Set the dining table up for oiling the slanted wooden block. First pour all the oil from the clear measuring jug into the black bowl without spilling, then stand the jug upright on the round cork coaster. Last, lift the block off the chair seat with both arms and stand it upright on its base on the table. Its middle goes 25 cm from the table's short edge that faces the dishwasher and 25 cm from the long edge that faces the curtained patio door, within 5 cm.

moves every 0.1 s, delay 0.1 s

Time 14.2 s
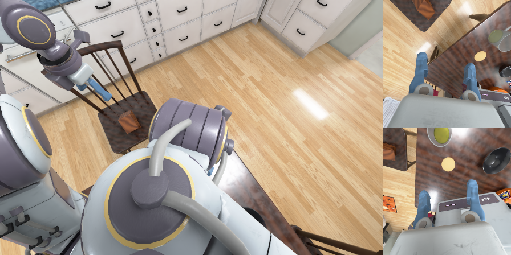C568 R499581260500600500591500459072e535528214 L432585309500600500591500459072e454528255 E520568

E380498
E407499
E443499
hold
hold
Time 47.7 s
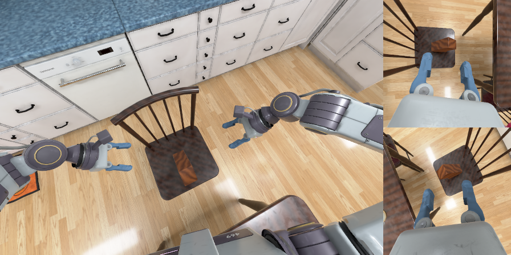C568 R531613290440579486476499597055e605547254 L453613271560579514523500403055e448532230 E488568

hold
R500503500e500503500 L500503500e500503500
R500510500e500510500 L500510500e500510500
R500518500e500518500 L500518500e500518500
R500521500e500521500 L500521500e500521500
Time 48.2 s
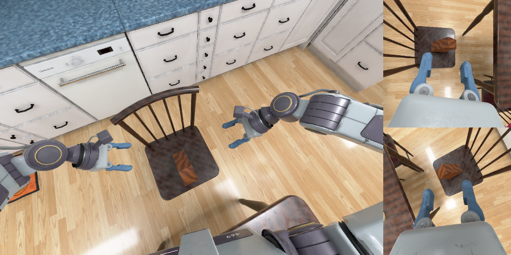C568 R527613285440579488478499598055e599546247 L448612269560579512520500402055e442531228 E488568

R500517500e500517500 L500517500e500517499
hold
hold
hold
R498506500500499500500 L501507499500499500500
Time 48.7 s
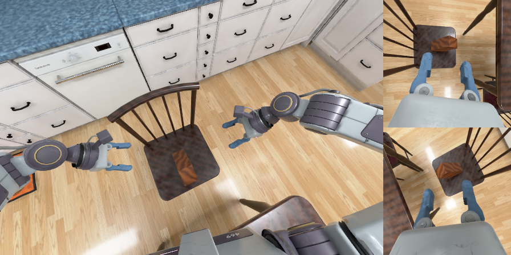C568 R531614288440579487478499597055e604549251 L453614271560579513521500402055e447533230 E488568

R497514501 L502515498500498500500
R494528502500497500500 L504528497500497500500
R491540503500496500500 L505539496500496500500
R488552504500494500500 L507552495500494500500
R486561505500493500500 L508561493500493500500
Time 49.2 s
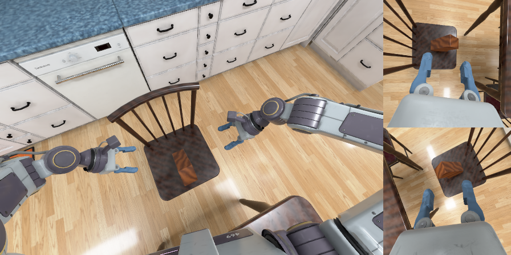C568 R529625289440579484474499596055e601550256 L454625270560579515525500403055e447536234 E488568

R485566505500493500500 L509566492500492501500
R485568505500493500500 L509568492500491501500
R485568505500493500500 L509568492501491501500e489551534
R485568505500493500500 L509569493501492500500
R485569504501494500500 L509568494501493500500
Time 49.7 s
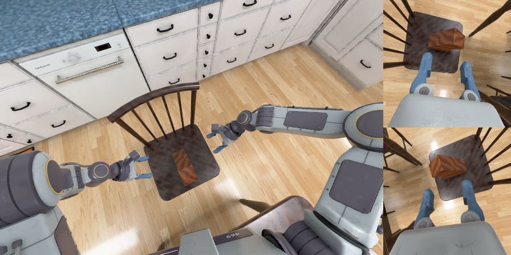C568 R522653291443579477463500593055e588563274 L458654267558579522536500407055e443553249 E488568

R486569503501495500500e471553522 L509568495500493501500
R487569500501497500500e474556516 L509568498500495501500
R488568498501498500500 L510568500500496501500
R489568497 L511567503
R489568496 L510567504
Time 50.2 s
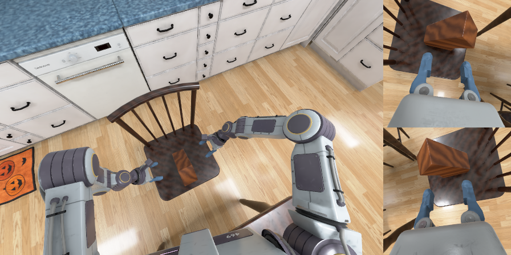C568 R516683292444579473457501590055e575585283 L463683266556579526542499409055e438580258 E488568

R489568495 L510567505
R490567495 L510566505
R491562495 L510560504
R492554495 L509552504
R494541497 L506540503
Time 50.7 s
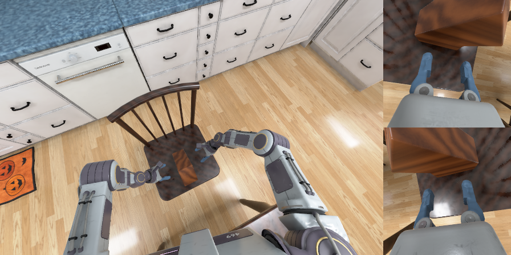C568 R512711290444578472456501590055e564612280 L467711268556579526543499410055e438607256 E488568

R495529498 L504528503
R498516499 L502515502
R499508500
L500502501
hold
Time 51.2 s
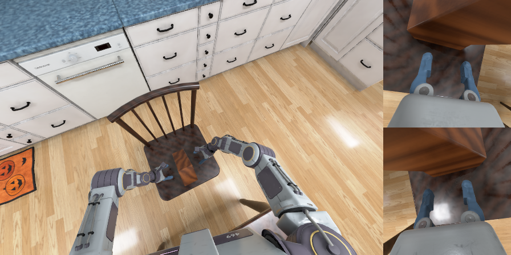C568 R510721289444579473457500590055e559625273 L469721269556579526543500410055e439618251 E488568

hold
hold
R497501499 L503502502
R493504498 L507504504
R486507495 L513507507
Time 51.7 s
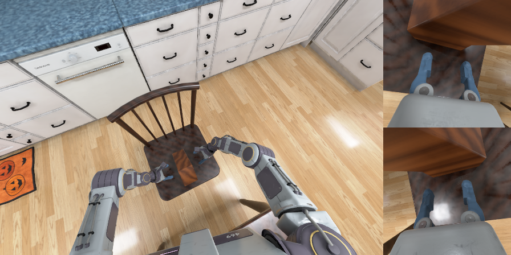C568 R509721289444579474457500590055e558625273 L469721269555579526543500410055e439619251 E488568

R482509493 L517508510501501500500
R480509492 L519509511
R482508492500501499500 L518508510
R486506494 L514506507500500500500
R491504496 L510503505
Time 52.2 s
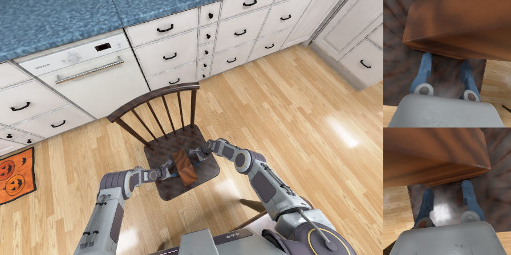C568 R502724286445579473457500590055e553630269 L476725274556579527542500409055e443622250 E488568

R495502498
hold
hold
R500500500
hold
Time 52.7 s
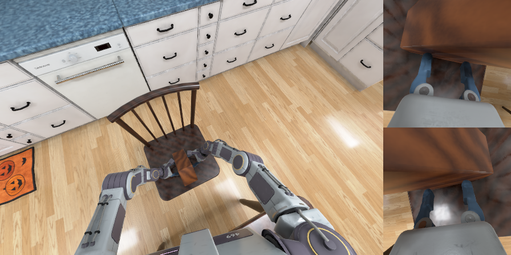C568 R500725285445579474457500590055e551631267 L478725274556579526543500410055e445623249 E488568

hold
R499500499 L501500501
R496500498 L504500502
R494500497 L507500503
R494500497 L509500504
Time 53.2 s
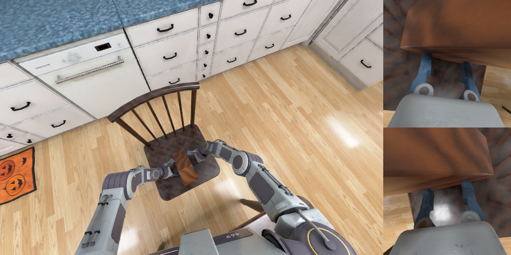C568 R500725285445579474457500591055e551631268 L478725275555579526543500410055e445623250 E488568

R492500496 L511500505
R491500496 L512500505
R491498496 L512499506
R490496496 L513496506
R491491496 L513492506
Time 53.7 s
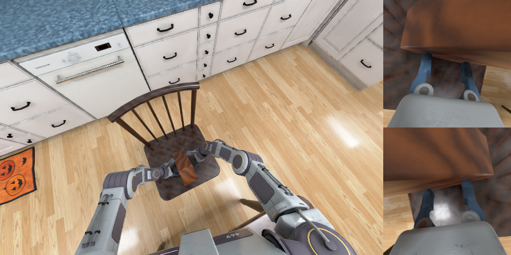C568 R500725285446580474457500590055e550630268 L478725275554580526543500410055e446623250 E488568

R490485495 L512485506
R489478495 L511478506
R488474495 L510474506
R488471495 L511471506
R489470495 L512471505
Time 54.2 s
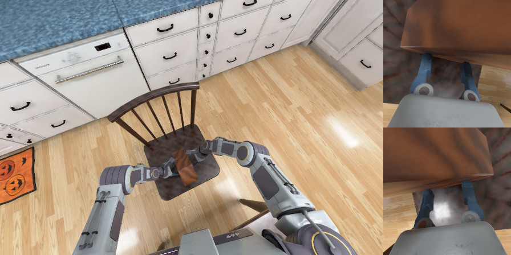C568 R500718285447581475458500591055e553622274 L478718275554580526543501410055e446616254 E488568

R489470495 L512470505
R489470495 L511470506
R489468495498500503500 L511468506501501497500
R489465495498501503500 L511465506501502497500
R489460495498503503500 L511461506501503497500
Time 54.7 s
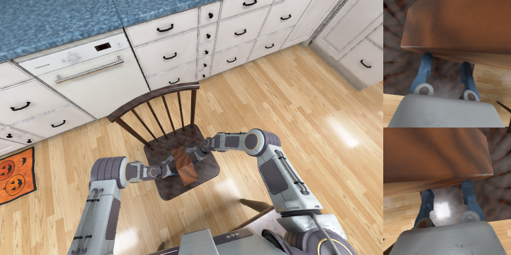C568 R500706285446581475458500591055e556610281 L478706275554580526542501409055e447604258 E488568

R490455494498505503500 L510456507501505497500
R490451494498506503500 L510452507501506497500
R490448494498507503500 L510449507501507497500
R490447494498507503500 L510447507501508497500
R490445494499507503500 L509446507501508497500
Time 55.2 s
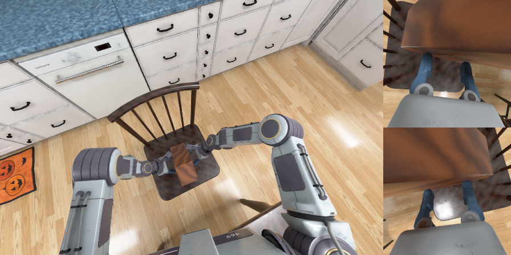C568 R501687284445581480466500594055e561592285 L478687276556580521535501406055e449586260 E488568

R490445494499508503500 L509446507501508497500
R490445494499508503500 L509446507500508497500
R490445494498507503500 L510447506500508496500
R490445494499507504500 L510447506500508496500
R490445495499507504500 L509447506500508497500
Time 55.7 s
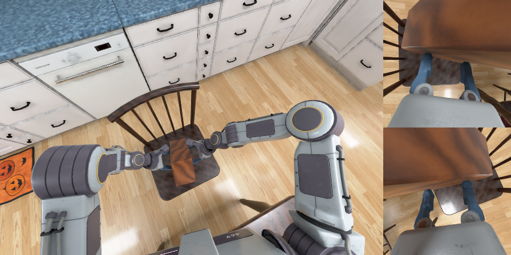C568 R501665283443581487478500598055e568573283 L478664277558580514522500403055e452565256 E488568

R490445495499507503500 L509447506500508497500
R490448495499507503500 L510450505500507497500
R490453495499506503500 L510454504501506497500
R490461496500505503500 L510463504501505497500
R490470497500503503500 L510472503500504497500
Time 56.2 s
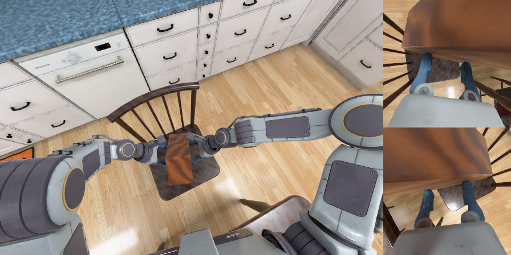C568 R501644281441581493489500599055e575557275 L477643278559580507511500401055e454549248 E488568

R490480498 L509482503
hold
hold
hold
hold
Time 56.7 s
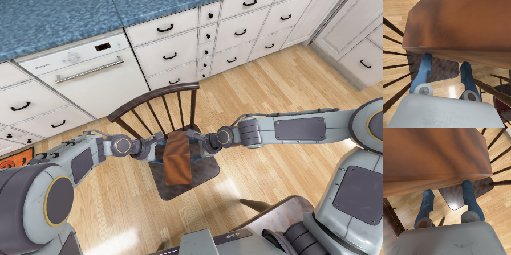C568 R501638281441580495492501600055e577552272 L477638279560580505508500400055e454545245 E488568

B496500500
B490501500
B483503500
B476504500
B470504500
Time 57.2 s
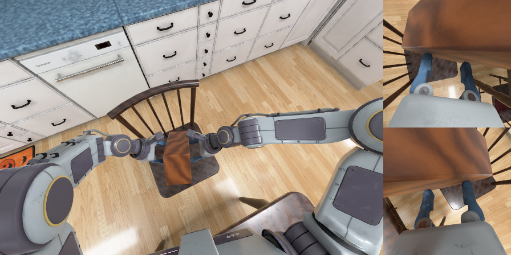C568 R500638277441580495492500600055e576552269 L476638275560580505508500400055e452545242 E488568

B464505500
B458506500
B452507500
B447508501
B443509501
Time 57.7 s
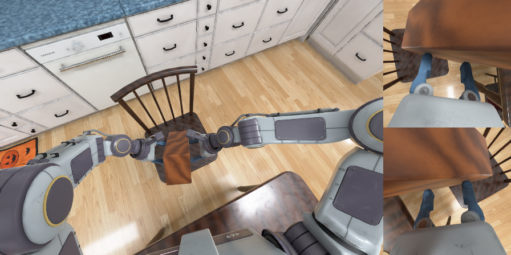C569 R502638274441580495493500600055e578552268 L478638273560580505508500400055e454545241 E488568

B439509500
B436509500
B434510500
B432510500
B430510501
